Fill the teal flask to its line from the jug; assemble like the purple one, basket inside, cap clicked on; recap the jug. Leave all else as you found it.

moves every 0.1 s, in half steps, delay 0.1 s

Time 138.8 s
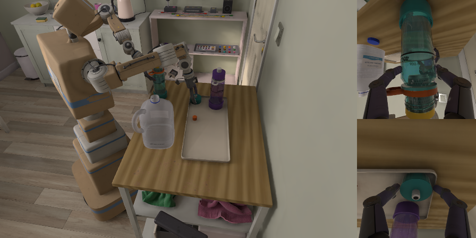C540 R521700529525597496516500599071t500457646i500545647e483611487 L467671545570554454555499584065t500545646i500463646e390606618

hold
Rt500505500i500499500
Rt500505500
Rt500505500
Rt500505500i500499500
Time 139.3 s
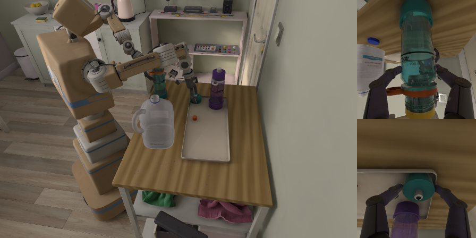C540 R521700529525597496516500599064t500464646i500545646e483611487 L467671545570554454555499584065t500545646i500463646e390606618

Rt500506499i500489500
Rt500514497i500475497
Rt500521493i500463492
Ri500463492
Rt500523493i500463491
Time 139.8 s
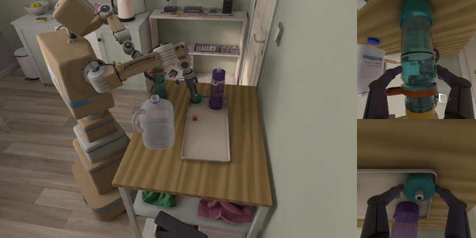C540 R521700529525597496516500599059t500467646i500543646e483611487 L467671545570554454555499584065t500545646i500463646e390606618

Rt500522494
R496484500i500463492
R496466500499498498500
R496440500499496498500
R493418499500494500500
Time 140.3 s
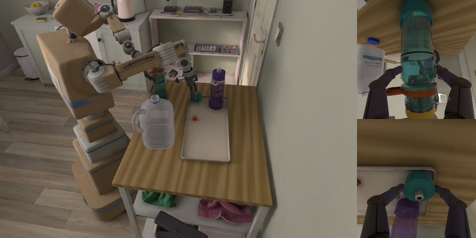C540 R521696529526597496515500599059t500467646i500543646e483609486 L467671545570554454555499584065t500545646i500463646e390606618

R487396502500488500500e481436494
R479380504498480501500e469418496
R467376506498466501500e465418484
R454384508500450500500e466426473
R442394510500432500500e462428461 Li500552476
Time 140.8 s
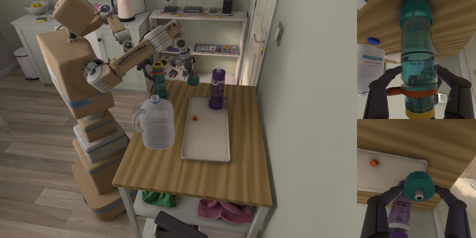C540 R516667530526596502494500600059t500467646i500543646e477591482 L467671545570554454555499584065t500545646i500463646e390606618

R430406513498422501500e464438460
R420410519498428501500e463448472
R414418524499446503500e462456488
R401436531499464503500
R389462534500482500500e464470514
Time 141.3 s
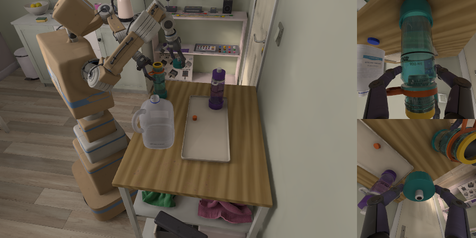C540 R496643535521597516440500580059t500467646i500543646e467575472 L467671545570554454555499584065t500545646i500463646e390606618

R387484534e463472519
R395500532e471480526
R416510525499502503500e483490529
R438516519e493500526
R464512509501502502500e499504516
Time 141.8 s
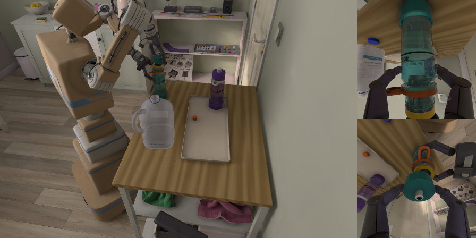C540 R471642543521596516437501577059t500467646i500543646e458568476 L467671545570554454555499584065t500545646i500463646e390606618

R486504503501502502500e501504506
Re504502503
hold
hold
hold
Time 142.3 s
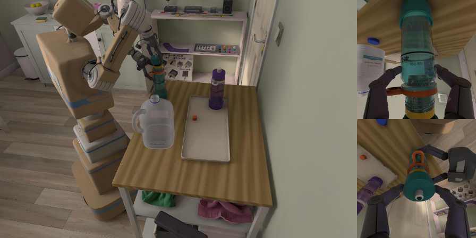C540 R468643543520597516437500578059t500467646i500543646e458568478 L467671545570554454555499584065t500545646i500463646e390606618

R498500501
R498504501
R498508501
R497508499
R497508499
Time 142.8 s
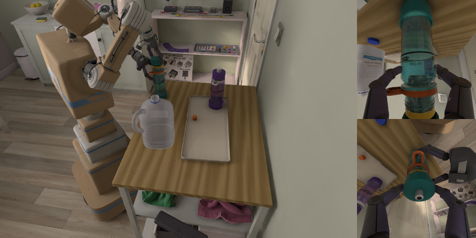C540 R468645544520597516437500578059t500467646i500543646e459569478 L467671545570554454555499584065t500545646i500463646e390606618

R497510499
R497510499
R497508499
R498508501
R498508501
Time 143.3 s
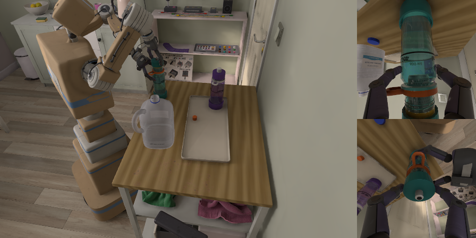C540 R468648544520597516437500578059t500467646i500543646e460570479 L467671545570554454555499584065t500545646i500463646e390606618

R497508499
R497508499
R497508499
R497508499
R496508500
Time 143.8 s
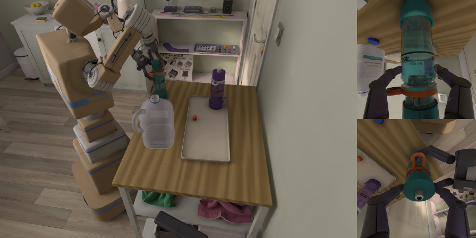C540 R469651544520597516437500578059t500467646i500543646e461571479 L467671545570554454555499584065t500545646i500463646e390606618

R496504500
R497502499
hold
R497498499500500500500 L498496501
hold
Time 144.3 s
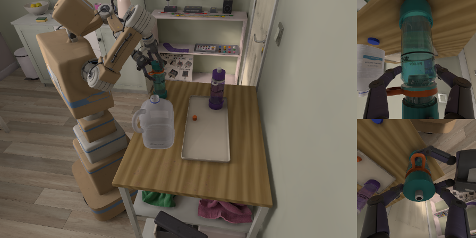C540 R468651544520597516438500578059t500467646i500543646e462572479 L467671545570554454555499584065t500545646i500463646e390606618

hold
hold
hold
hold
hold
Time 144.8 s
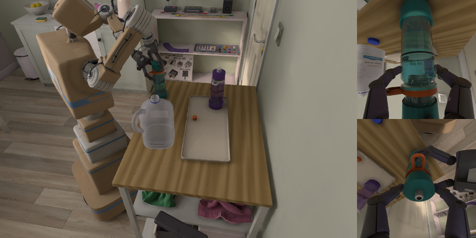C540 R468651544520597517438499578059t500467646i500543646e462572479 L467671545570555454555499584065t500545646i500463646e390606618

hold
hold
hold
R497496499t500520495i500467493
Rt500509498i500485498
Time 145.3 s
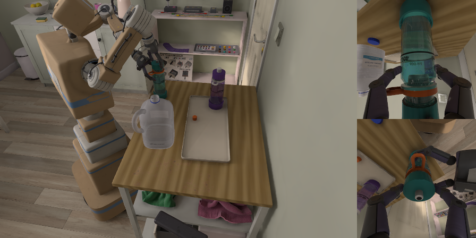C540 R468651544520597517438499578059t500467646i500543646e462572479 L467671545570555454555499584065t500545646i500463646e390606618

Rt500499500i500501500
Rt500497500i500503500
Rt500496500i500504500
R498494501497500499500t500496500i500501500
R500484504494496501500t500490500i500505500
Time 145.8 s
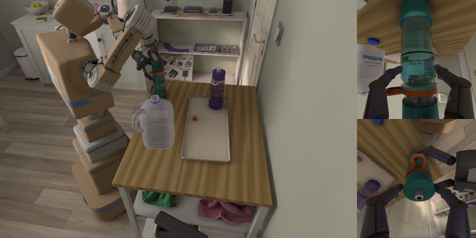C540 R468651544520597516438500578066t500463646i500546646e462572479 L467671545570555455555499584065t500545646i500463646e390606618

R504472507489488501500t500487500i500506500
R507456514481468498500i500503500
R507444519476446492500
R505442522472422490500 L496496500
R505448522470402491500e431476545
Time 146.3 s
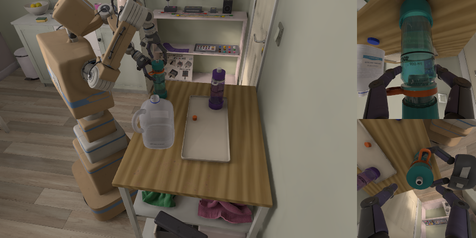C540 R471641547519598507418512555083t500450646i500550646e455568485 L467671545570555455555499584065t500545646i500463646e390606618

R502460517471394492500
R502470513474390493500e460492527
R499480507476392497500e480502522
R498484505475390499500e489504519
R497490504477390498500e493502513
